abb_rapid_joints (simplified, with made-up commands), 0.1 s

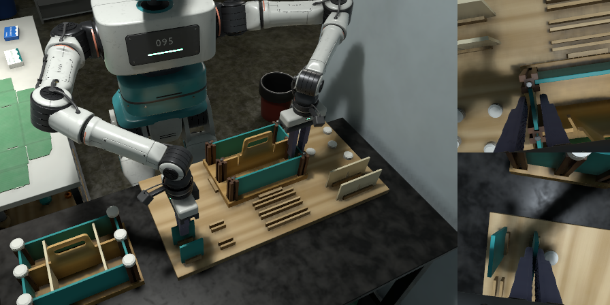R joints 95 15 -107 72 -80 76 -41, 538 -75 79, 0 0 -100, -100 -10 0, 5. L joints 111 68 -120 117 -88 78 52, 393 327 99, 0 1 -100, 9 -100 -1, 22. Torso joints 299. Base. Camera 1124 -184 986, -64 25 -72, 34 94 2
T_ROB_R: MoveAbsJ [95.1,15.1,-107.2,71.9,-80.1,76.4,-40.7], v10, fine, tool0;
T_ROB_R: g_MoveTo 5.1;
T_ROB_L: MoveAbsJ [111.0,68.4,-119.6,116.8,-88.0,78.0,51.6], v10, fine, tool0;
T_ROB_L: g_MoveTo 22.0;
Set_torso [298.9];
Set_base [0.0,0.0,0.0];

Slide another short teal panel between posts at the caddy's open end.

T_ROB_R: MoveAbsJ [95.5,15.2,-107.0,72.1,-79.9,76.8,-40.7], v20, fine, tool0;
T_ROB_R: g_MoveTo 0.0;
T_ROB_L: MoveAbsJ [111.4,68.6,-119.2,116.8,-87.5,78.6,51.5], v20, fine, tool0;
